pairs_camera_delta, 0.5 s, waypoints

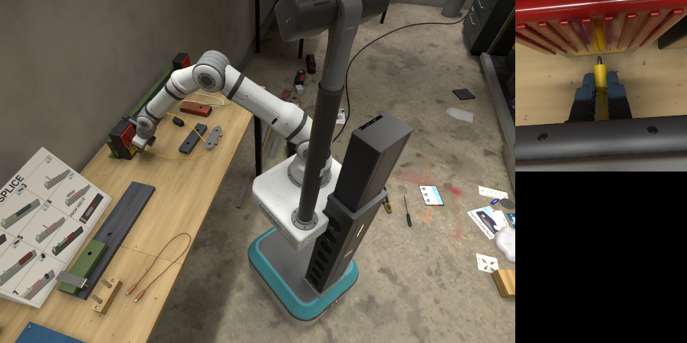R -506 -99 1309, -43 47 77, 28 -74 61, 11. Base. Camera 985, -2 -63 -77

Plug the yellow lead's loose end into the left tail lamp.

position x=-18 y=-4 z=+4 rotation rx=+0.1 ry=-0.1 rz=+0.0 grip=-11 | base forward=+0 left=+0 turn_left=+0.0
